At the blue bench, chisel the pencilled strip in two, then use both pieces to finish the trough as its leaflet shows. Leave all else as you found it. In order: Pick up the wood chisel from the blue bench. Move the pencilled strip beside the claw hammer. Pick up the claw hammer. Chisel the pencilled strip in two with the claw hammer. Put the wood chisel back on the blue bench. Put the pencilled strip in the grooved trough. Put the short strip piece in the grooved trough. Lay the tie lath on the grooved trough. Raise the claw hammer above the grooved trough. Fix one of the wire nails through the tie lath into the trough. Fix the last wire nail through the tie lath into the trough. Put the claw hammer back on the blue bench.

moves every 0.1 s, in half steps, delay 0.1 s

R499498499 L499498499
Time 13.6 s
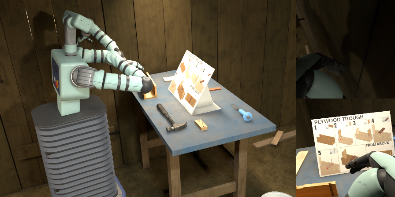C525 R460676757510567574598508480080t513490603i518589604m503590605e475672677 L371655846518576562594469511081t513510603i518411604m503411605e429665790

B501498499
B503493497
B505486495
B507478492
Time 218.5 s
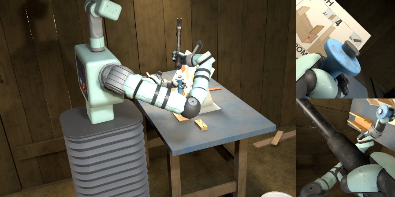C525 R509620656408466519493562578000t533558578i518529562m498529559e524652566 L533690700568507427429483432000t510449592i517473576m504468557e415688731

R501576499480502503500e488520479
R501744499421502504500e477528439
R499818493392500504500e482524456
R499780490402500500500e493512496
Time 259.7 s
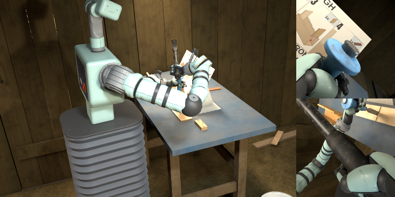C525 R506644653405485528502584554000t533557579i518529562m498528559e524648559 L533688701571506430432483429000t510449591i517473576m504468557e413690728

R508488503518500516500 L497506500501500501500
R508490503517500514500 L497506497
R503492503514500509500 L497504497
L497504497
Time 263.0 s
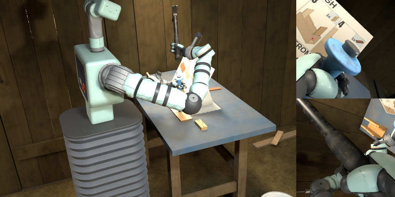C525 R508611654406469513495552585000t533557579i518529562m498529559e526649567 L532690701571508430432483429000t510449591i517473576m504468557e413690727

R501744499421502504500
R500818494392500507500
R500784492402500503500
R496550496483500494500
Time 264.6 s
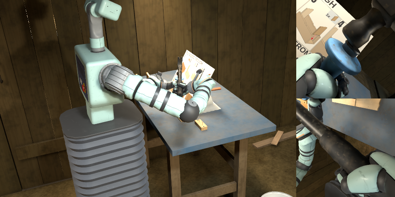C525 R509663653408476531491590542000t532557579i517529562m498529559e522655561 L533690700571509430432483429000t510449591i517473576m504468557e414690728

R496240501595498492500
R496308499575498497500
R500398500542500501500
R503578500479502504500
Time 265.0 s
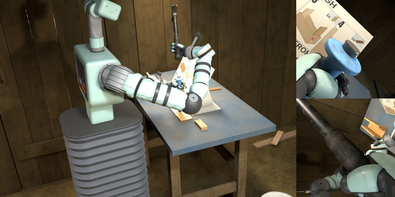C525 R508611654406469513495552585000t533557579i518529562m498529559e526649567 L532690701571508430432483429000t510449591i517473576m504468557e413690727

R501746499421502504500
R500818494394502505500
R497780491402500503500
R496550496483498494500
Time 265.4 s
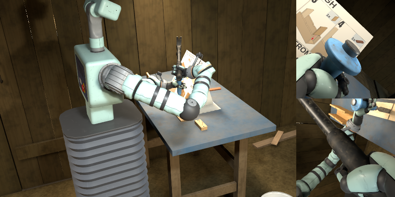C525 R509653654408473528491585553000t533557579i518529562m498529560e522654561 L533690700571508430432483429000t510449591i517473576m504468557e414690728

R494314506565500490500
R494228506592498491500
R496240501595498492500
R496308499574500495500
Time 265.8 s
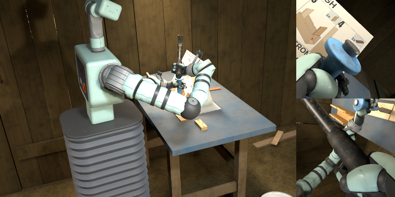C525 R509633654407471522493573568000t533557579i518529562m498529560e524651562 L533690701571509430432483429000t510449591i517473576m504468557e413690728

R499398499542500501500
R503578500480502503500
R501744499421502504500
R500816494394502505500
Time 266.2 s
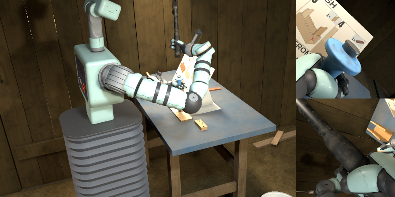C525 R508617654406469515495556582000t532557579i517529562m498529559e525651566 L533690701571508430432483429000t510449591i517473576m504468557e414690727

R500780492404500501500
R496550496483498494500
R493332504558500491500
R493334501557498492500
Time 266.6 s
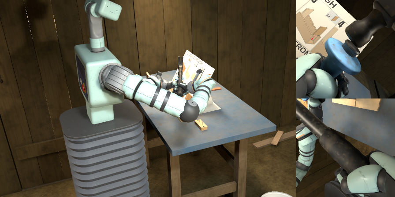C525 R509663653408476531491590542000t532557579i517529562m498530560e522655561 L533690701571509430432483429000t510449591i517473576m504468557e413690728

R496430496
R497488497510500499500
hold
hold
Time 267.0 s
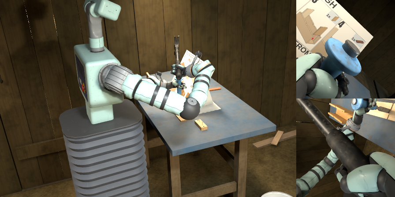C525 R508642653407473525493579561000t533557579i518529562m498529560e523652560 L532690701571508430432483429000t510449591i517473576m504468557e413690727

R499422501533500496500
R497348503558500494500
R494320503571502493500
R494358500559502495500
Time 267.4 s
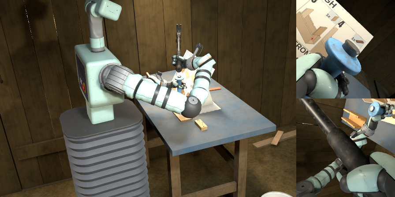C525 R509626654407470520494567574000t533557579i518529562m498529560e524651563 L533690701571509430432483429000t510449591i517473576m504468557e413690728

R499538499496500499500
R501732499426502502500
R500818494394502505500
R499782493402500503500
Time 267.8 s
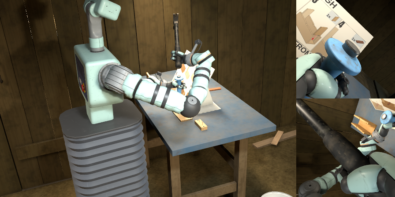C525 R508634654407472522496571571000t532557579i517529562m498529559e523653562 L532690701571508430432483429000t510449591i517473576m504468557e413690727

R497552497482500495500
R494314503565500490500
R493228504593498490500
R494240500595498492500
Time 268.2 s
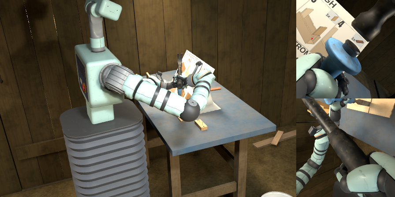C525 R509649654407475528494583555000t534557579i518530563m499528561e522653560 L533690701571509430432483429000t510449591i517473576m504468557e414690728

R496310499575500497500
R500400500542500501500
R503578500479502504500
R501744499421502504500
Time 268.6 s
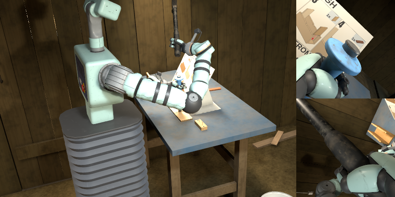C525 R508608653406470513497548588000t533557579i518529562m498529559e526649568 L532690701571508430432483429000t510449591i517473576m504468557e413690727

R500816494394500505500
R499780493402500503500
R496550496483500494500
R494314503565500490500
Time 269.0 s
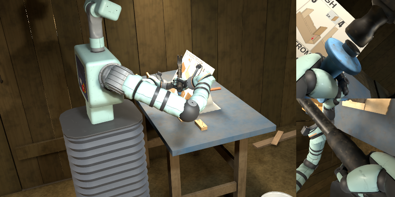C525 R509667653408478532491592538000t532557579i517529562m498529559e522655561 L533690701571509430432483429000t510449591i517473576m504468557e413690728

R496228504593500490500
R496240501595498492500
R496308499574498495500
R500398500542500501500
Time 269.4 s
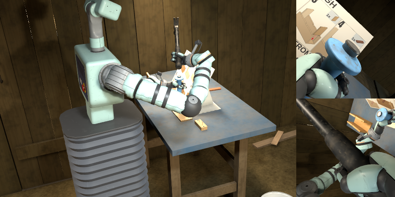C525 R508620654406471518496561579000t533557579i518529562m498529559e525650564 L533690701571508430432483429000t510449591i517473576m504468557e413690727

R503578500482502504500
R501744499421502504500
R499818493391500505500
R497782491402500503500
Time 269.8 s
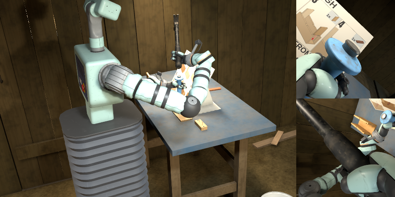C525 R508634654407472522495571571000t533557579i518529562m498529559e523653562 L533690701571508430432483429000t510449591i517473577m504468557e414690728

R497548497485500496500
R496314504565500490500
R496230504592500489500
R496242501595500492500
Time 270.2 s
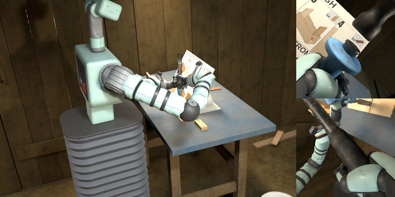C525 R509649654407475527494583555000t534557578i518530563m499528561e522653560 L533690701571509430432483429000t510449591i517473577m504468557e413690728

R496308499575498497500
R500398500542500501500
R503578500479502504500
R501746499421502504500
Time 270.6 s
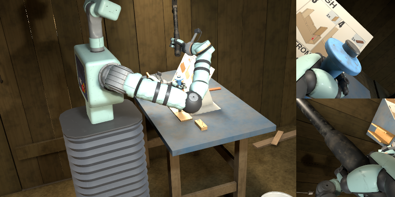C525 R508608654406470513497547588000t533557579i518529562m498529559e526649568 L532690701571508430432483429000t510449591i517473577m504468557e413690727

R499816493392500504500
R497782491402500503500
R497552497482500495500
R496314504565500490500
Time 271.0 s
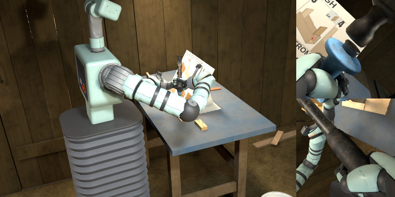C525 R509667653408478532492592538000t532557579i517529562m498529559e522655561 L533690701571509430432483429000t510449591i517473577m504468557e413690728

R494228506593500490500
R496240501595498492500
R497308497574498495500
R500398500542500501500
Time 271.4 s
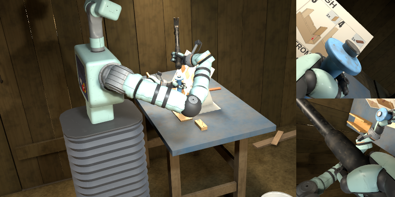C525 R508620654406471518496561579000t533557579i518529562m498529559e525650564 L533690701571508430432483429000t510449591i517473577m504468557e413690727

R503578500482502504500
R501744499421502504500
R499816493391500505500
R497782491402500503500
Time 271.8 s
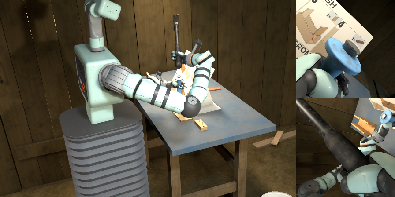C525 R508634654407472522495571570000t533557579i518529562m498529559e523653562 L533690701571508430432483429000t510449591i517473577m504468557e414690727

R497550497485500496500
R496314504565500490500
R494228506593500490500
R494240500595500492500
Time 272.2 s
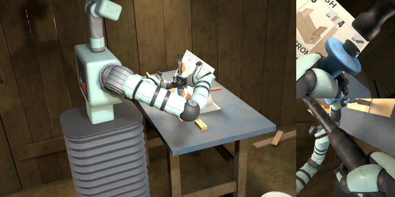C525 R509649654407475527494583555000t534557579i518530563m499528561e522653560 L533690701571509430432483429000t510449591i517473577m504468557e413690728

R497308497574498495500
R501398499542500501500
R503578500480502503500
R500744500421502504500
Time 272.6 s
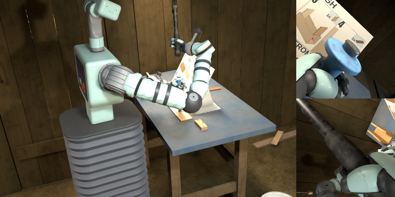C525 R508608653406469513497548588000t533557579i518529562m498529559e526649568 L532690701571508430432483429000t510449591i517473577m504468557e413690727

R499818493394500505500
R497780491404500501500
R496550496483500494500
R494332503558500491500
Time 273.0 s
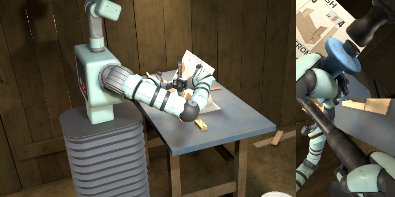C525 R509667653408478532492592538000t532557579i518529562m498529559e522655561 L533690701571509430432483429000t510449591i517473577m504468557e413690728

R496334501557498492500
R496430499
R499488499510500499500
hold
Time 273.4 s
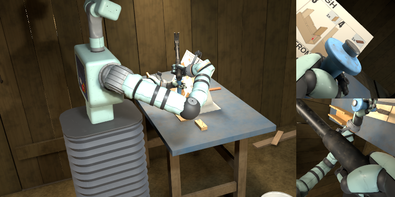C525 R508642653406475525495578562000t532557579i518529562m498529559e523652560 L532690701571508430432483429000t510449591i517473577m504468557e413690727

R500496500 L500500500
L496492499
L493484498e498496507
L486486497497498500500
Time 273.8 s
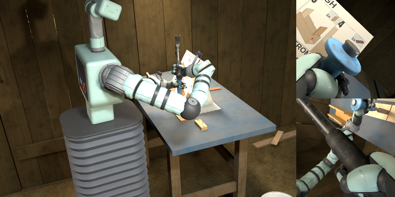C525 R508642653407474525495579561000t533557579i518530562m498529559e523652560 L533690701571508430432483429000t510449591i517473577m504468557e413690728

L477496494497498503500
L483498494
hold
hold
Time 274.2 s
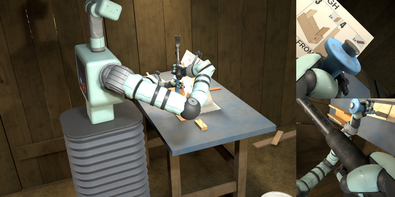C525 R508642653407474525495579561000t533557579i518529562m498529560e523652560 L530689700572508431433481429000t510449591i517473577m504468557e411690727

L499498499
hold
hold
hold
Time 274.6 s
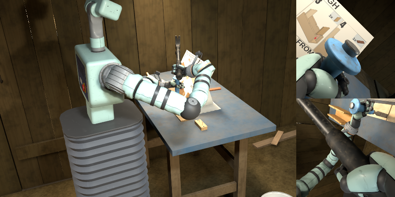C525 R508642654407474525494579561000t533557579i518529562m498529560e523652560 L530690700571508430433481429000t510449591i517473577m504468557e411690727

L496496496
L497498497
hold
hold
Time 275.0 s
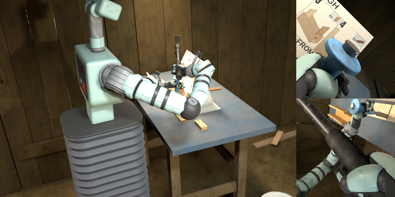C525 R508642653407474525495579561000t533557579i518529562m498529560e523652560 L530690700571508430433481429000t510449591i517473577m504468557e410690727

hold
R484498498497498491500 L497498497503500500500
R473500498487496487500 L496500496504500499500
R479500498492496491500 L496502496504500499500
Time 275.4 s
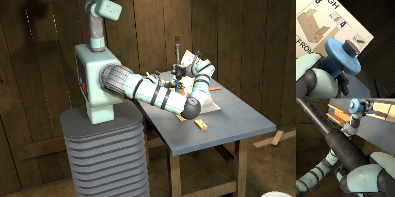C525 R507643653406476526496581559000t533557579i518529562m498529560e523651560 L530690700571508430433481429000t510449591i517473577m504468557e410690727

R490496498 L497504497
R497494500507500496500
hold
hold
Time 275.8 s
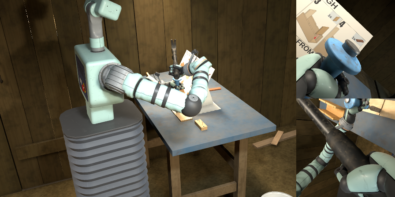C525 R505643653405481525497585553000t533557579i518529562m498529559e524649560 L529690699571509431432483428000t510449591i517473577m504468557e410690726

L499502501
R497484500511500497500
R497420497538500499500
R499350496568500501500
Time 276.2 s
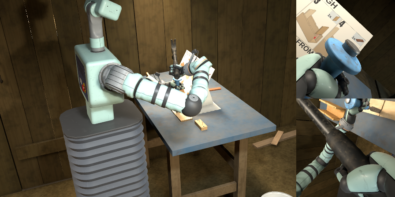C525 R505642653405480525497584554000t533557579i518529562m498529559e524649560 L530691699571510431432483428000t510449591i517473577m504468557e411690726

R500320494581502503500
R499354493568502504500
R500536494501502504500
R500730497429502505500
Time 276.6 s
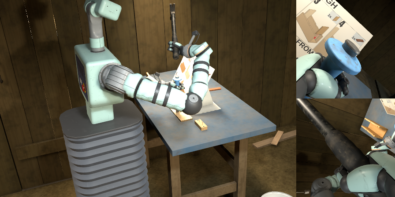C525 R505610652406470514497552585000t533557579i518529562m498529559e525649565 L530691699571510431432483428000t510449591i517473577m504468557e411690726

R499818496394500505500
R499784493402500503500
R496552496482500495500
R494314503564500491500
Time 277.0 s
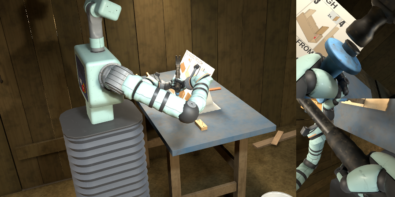C525 R506667652408479532492592538000t532557579i517529562m498529559e521655559 L530691699571510431433483428000t510449591i517473577m504468557e411690726

R493230504592498491500
R496242501595498492500
R496308499575500497500
R500398500542500501500
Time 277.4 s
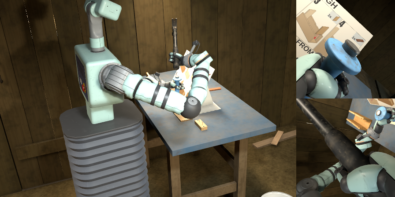C525 R505620652406471518496562579000t533557579i518529562m498529559e524651562 L529691699571510431432483428000t510449591i517473577m504468557e410690726

R503578500480502503500
R501744499421502504500
R499816493394500505500
R497782491404500501500
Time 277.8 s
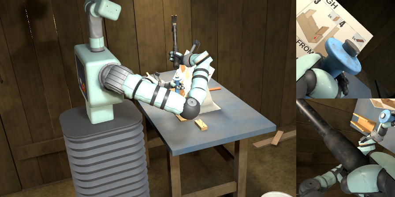C525 R506634652407472523495571570000t533557579i518529562m498529559e522653559 L530691699571510431432483428000t510449591i517473577m504468557e411690726

R494550497483500494500
R493312504564500491500
R494228506592498491500
R496240501595498492500
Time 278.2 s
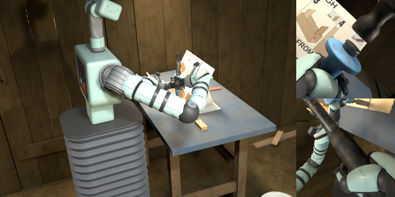C525 R506649652407475528493584554000t534557579i518530563m499528561e521654558 L530691699571510431432483428000t510449591i517473577m504468557e411690727

R497308497574500495500
R500396497544500499500
R503576500480502503500
R501744499421502504500
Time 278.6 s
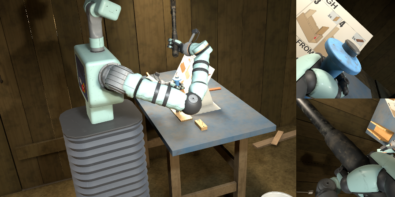C525 R505608652406469513496549587000t533557579i518529562m498529559e525650566 L529691699571509431432483428000t510449591i517473577m504468557e411690726

R497818494394500505500
R496782493404500501500
R496550496483500494500
R496312504564500491500
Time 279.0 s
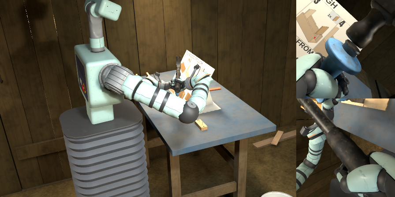C525 R506667652408478532491592538000t532557579i517529562m498530559e521656559 L530691699571510431433483428000t510449591i517473577m504468557e411690727

R494228506592498491500
R496242501595500492500
R496310499574500495500
R499396499542500501500
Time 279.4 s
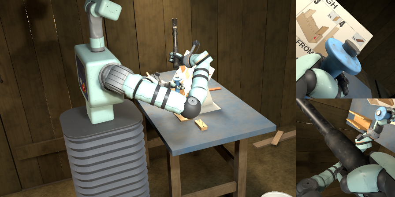C525 R505620652406471518496562579000t533557579i518529562m498529559e524651562 L530691699571510431432483428000t510449591i517473577m504468557e410690726

R501576499482500504500
R501744499421502504500
R500816494392502504500
R497780491404500501500
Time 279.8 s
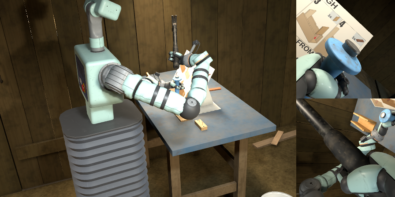C525 R505634652407471523495572570000t533557579i518529562m498529559e522653559 L529691699571510431432483428000t510449591i517473577m504468557e411690726

R496550496485498496500
R494314503565500490500
R494228506592500489500
R496240501595498492500
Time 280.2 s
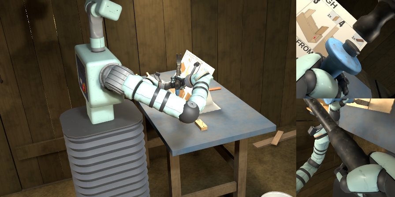C525 R506649652407475528493584554000t534557578i518530563m499528561e521654558 L530691699571510431432483428000t510449591i517473577m504468557e411690727

R496308499575498497500
R500398500542500501500
R503576500480502503500
R500744497421502504500
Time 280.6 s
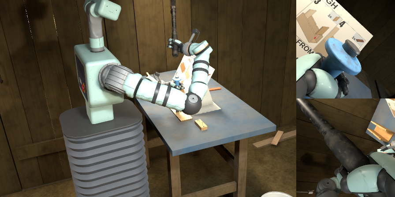C525 R505608652406469513496549587000t533557579i518529562m498529559e525650566 L529691699571509431432483428000t510449591i517473577m504468557e411690726

R499818493394500505500
R497782491404500501500
R494550497483500494500
R494312506564500491500
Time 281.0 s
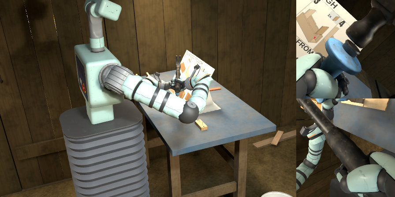C525 R506667652408478532491592537000t532557579i517529562m498529559e521656559 L530691699571510431433483428000t510449591i517473577m504468557e411690727

R494228506593498490500
R496240501595498492500
R497308497575500497500
R500396497542500501500
